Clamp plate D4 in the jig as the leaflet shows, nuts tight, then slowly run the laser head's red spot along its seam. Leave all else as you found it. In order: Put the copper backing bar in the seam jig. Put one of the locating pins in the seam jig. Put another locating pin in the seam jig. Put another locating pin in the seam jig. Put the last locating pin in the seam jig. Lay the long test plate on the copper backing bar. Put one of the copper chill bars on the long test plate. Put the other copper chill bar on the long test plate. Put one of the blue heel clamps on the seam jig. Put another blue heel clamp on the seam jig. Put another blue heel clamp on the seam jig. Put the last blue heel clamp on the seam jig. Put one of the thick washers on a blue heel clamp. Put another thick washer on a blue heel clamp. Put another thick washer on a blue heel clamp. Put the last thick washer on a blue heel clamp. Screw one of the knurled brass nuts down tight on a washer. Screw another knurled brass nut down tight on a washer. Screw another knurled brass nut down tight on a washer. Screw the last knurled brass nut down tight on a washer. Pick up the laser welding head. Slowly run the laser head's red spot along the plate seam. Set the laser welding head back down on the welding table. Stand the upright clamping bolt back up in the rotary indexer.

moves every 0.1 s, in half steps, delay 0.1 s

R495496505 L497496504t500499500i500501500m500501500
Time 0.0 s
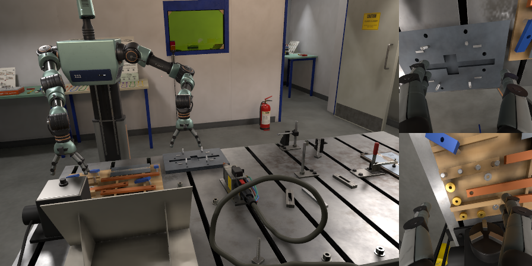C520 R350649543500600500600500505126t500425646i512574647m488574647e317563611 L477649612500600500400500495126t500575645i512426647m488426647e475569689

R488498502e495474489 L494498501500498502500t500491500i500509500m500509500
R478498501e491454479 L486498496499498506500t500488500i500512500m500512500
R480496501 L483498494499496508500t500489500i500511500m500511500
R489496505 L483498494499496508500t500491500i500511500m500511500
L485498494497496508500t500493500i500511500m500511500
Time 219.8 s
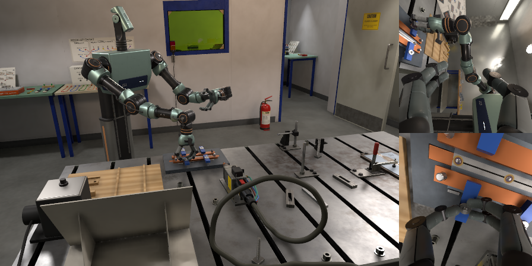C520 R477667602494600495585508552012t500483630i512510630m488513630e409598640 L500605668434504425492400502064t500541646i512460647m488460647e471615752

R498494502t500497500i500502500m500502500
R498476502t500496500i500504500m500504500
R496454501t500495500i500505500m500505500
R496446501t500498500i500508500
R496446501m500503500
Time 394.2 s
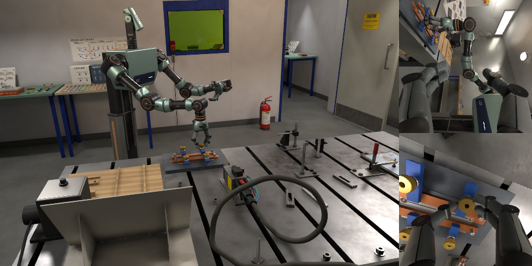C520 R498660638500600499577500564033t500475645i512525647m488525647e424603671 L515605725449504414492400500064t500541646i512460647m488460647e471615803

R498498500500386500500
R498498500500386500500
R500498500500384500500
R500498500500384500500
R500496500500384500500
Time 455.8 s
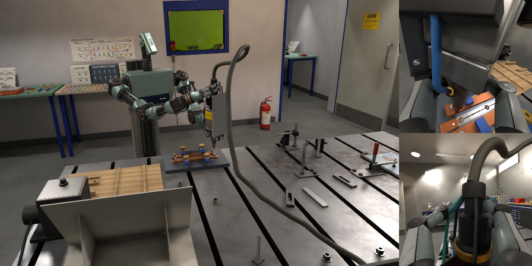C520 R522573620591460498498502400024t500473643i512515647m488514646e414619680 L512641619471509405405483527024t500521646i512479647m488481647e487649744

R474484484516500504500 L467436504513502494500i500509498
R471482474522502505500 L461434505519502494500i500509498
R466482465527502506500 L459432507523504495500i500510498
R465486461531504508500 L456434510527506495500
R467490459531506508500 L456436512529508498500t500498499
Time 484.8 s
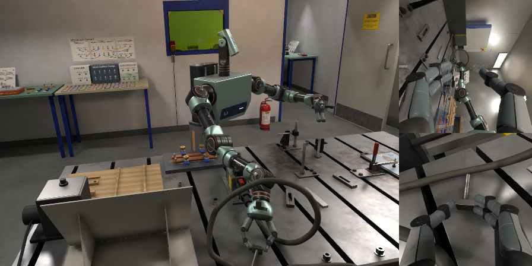C520 R543673445480564426403500526033t500473645i512524647m488522647e518629559 L660617629476504403492400498050t500535645i512467647m488467646e635619756

hold
R499492504t500511497
R501488508m500491497
R502482514
R503478521
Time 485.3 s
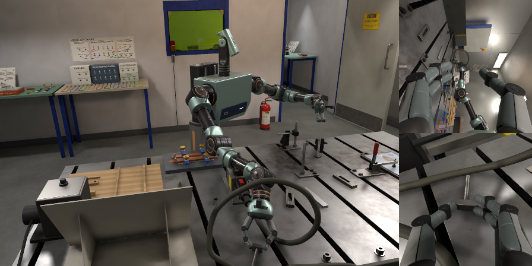C520 R543672446480565426403500526029t500476645i512523646m488522646e517630559 L660617629476504403492400498050t500535645i512467647m488467646e635619756

R503478525
R505482525t500511497m500489497
R504488517t500512496i500499500m500486496
Rt500514495i500499500m500484495
R498496502t500512496i500495499m500485495
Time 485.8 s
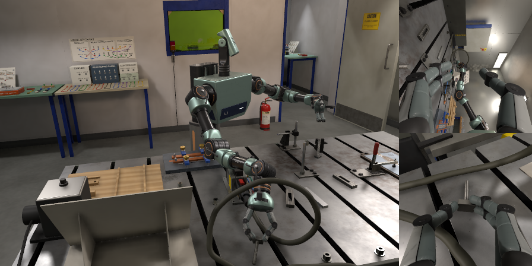C520 R544668450480564426403500525024t500478644i512515644m488523647e515635562 L660617629476504403492400498050t500535645i512467647m488467646e635619756

Rt500513496i500494499m500483495
R493498505500498500500i500494498m500482494
R476500515500490500500
R454504528502482500500
R441506537504476499500t500514495i500498499m500481494
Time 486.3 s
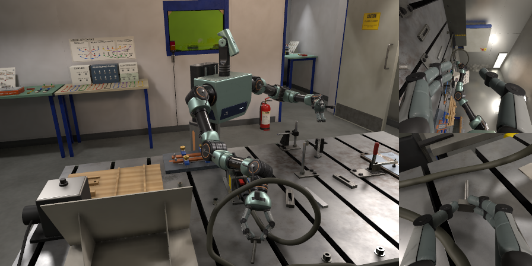C520 R543668452482565426403500523022t500479645i512512644m488523647e512638563 L661617629476504403493400498050t500535645i512467647m488467646e635619756

R440506540504474499500
R444506545502474500500
R451506550502476500500
R460502559
R463502568502498498500
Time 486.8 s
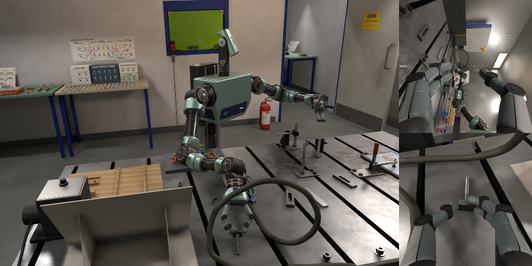C520 R528670464500566425400499499021t500479645i512512644m488523647e482647569 L660617629476504403492400498050t500535645i512467647m488467646e635619756

R468502570502504498500
R472500571502504500500
R474500573502506500500
R476500575502506500500
R476498574502506500500
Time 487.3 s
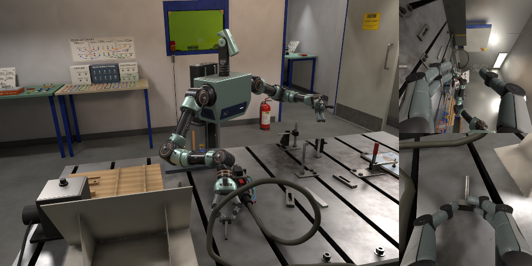C520 R521671481499567426400500502021t500479645i512512643m488523647e462645576 L660617629476504403492400498050t500535645i512467647m488467646e635619756

R476498572
R477500568502504500500
R480500558502504500500
R485504540502504498500
R489506525t500511496i500501501m500482494
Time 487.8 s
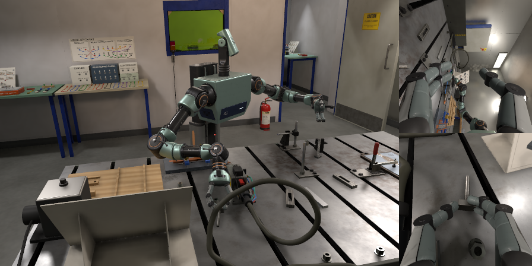C520 R515671499496567426400499505021t500479645i512512643m488523647e447637579 L660617630476504403492400498050t500535645i512467647m488467646e635619756

R494504511502502500500t500508498i500503502m500484495
hold
Rt500510497i500502501m500483494
Rt500512496i500501501m500482494
Rt500510497m500486496
Rt500503499i500500501m500495499
Rt500499500i500501500m500501500
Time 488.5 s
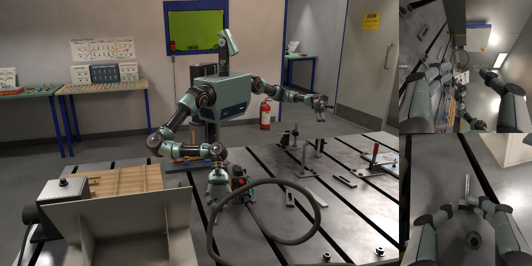C520 R514671502495568427400499506022t500479645i512511644m488523647e445635579 L660617630476504403492400498050t500535645i512467647m488467646e635619756

Rt500498500i500503500m500502500
Rt500497500i500504500m500503500
Rt500496500i500506501m500504500
Rt500493500i500516503m500505500
Rt500495500i500519503m500503499
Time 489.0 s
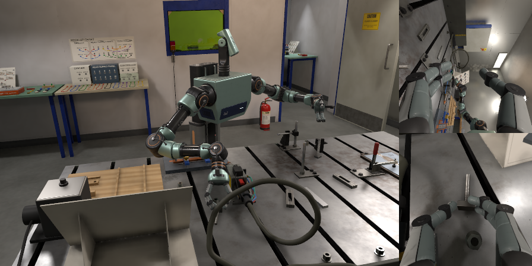C520 R514672502495568427400499507028t500475645i512513643m488526647e445635579 L660617630476504403492400498050t500535645i512467647m488467646e635619756

Rt500497500i500521503m500501499
Ri500517503
Ri500506501
Ri500497500
Ri500493500
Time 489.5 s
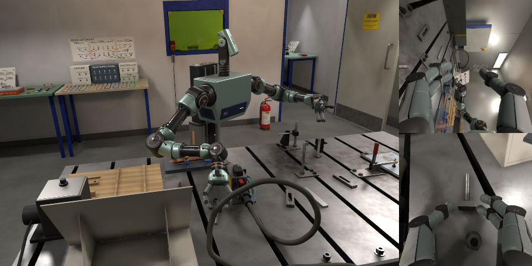C520 R514672502495568427400499507045t500470645i512535647m488529647e445636579 L660617629476504403492400498050t500535645i512467647m488467646e635619756

R498496502
hold
hold
hold
hold
R500498500
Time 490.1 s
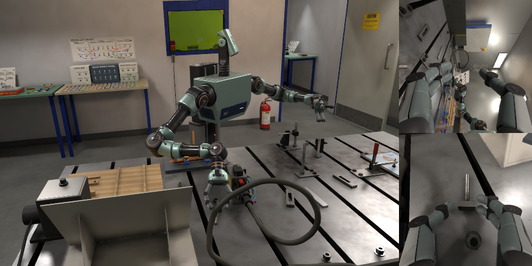C520 R514672502495568427400500507042t500470645i512529647m488529647e445635579 L660617630476504403492400498050t500535645i512467647m488467646e635619756

R500496500
hold
hold
hold
R498494502 L498494502
R498480502e500484500 L498480502e500484500
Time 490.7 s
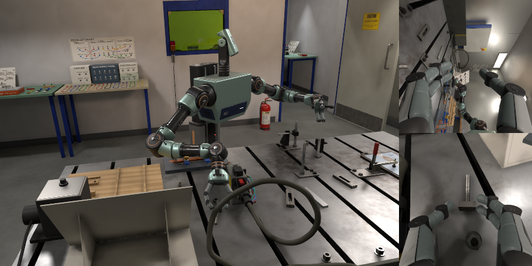C520 R514671502495568427400500507042t500470645i512529647m488529647e445635579 L660617630476504403492400498050t500535645i512467647m488467646e635619756

R500464500e502468502 L498464502e500466500
R498452500e502456500 L497452504e500456500
R498448502e498452498 L497448504e502452500
R498452502e498456498 L498452502e502456500
R498462502e501466504 L498462502e498466498
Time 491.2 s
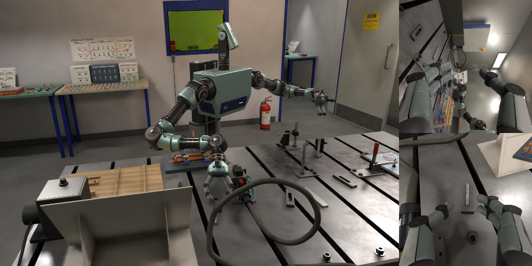C520 R514661502495568427400500507042t500470645i512529647m488529647e445626578 L660607630476504403492400498050t500535645i512467647m488467646e636610756

R500478502e503482506 L500478502e496482497
hold
hold
R498498500
hold
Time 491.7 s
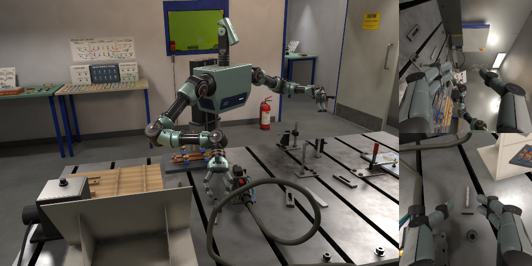C520 R514657502495568427400500507042t500470645i512529647m488529647e445621579 L660603630476504403492400498050t500535645i512467647m488467646e635605756

Rt500502500i500498500m500498500
R497502494514500498500t500505500i500494500m500495500
R494510483535502495500
R493514475547504494500t500505500i500494500m500495500 L498498502
R493514473551504493500t500501500i500499500m500499500
R493514475551504493500t500505499i500496499m500496499
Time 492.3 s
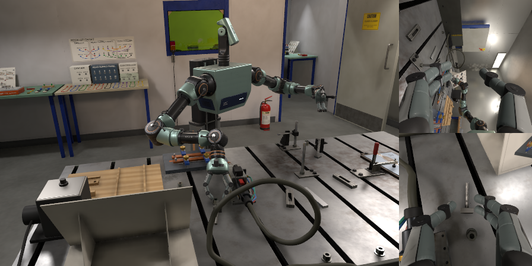C520 R513660499495582443400500508032t500475645i512523647m488524647e448618573 L660603630476504403492400498050t500535645i512467647m488467646e635605756

R493514477549502494500t500501500i500499500m500499500
R493514475549502494500t500505499i500495499m500496499
R493516475549504494500t500500501i500500501m500500501
R495518477545504496500i500501500m500499500
R496520481541502497500i500502500
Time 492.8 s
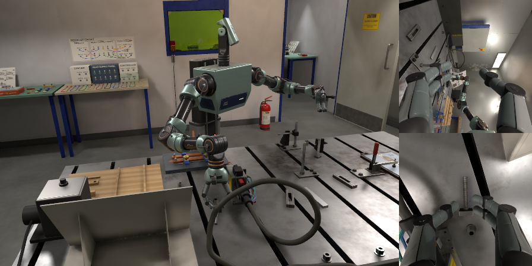C520 R512664493500599486401501512024t500479645i512519646m488521646e466622564 L660603629476504403492400498050t500535645i512467647m488467646e635605756

R498524488533502498500
R497526494522502499500
R497528496516500498500
R495526495512500498500
R496518497508500499500
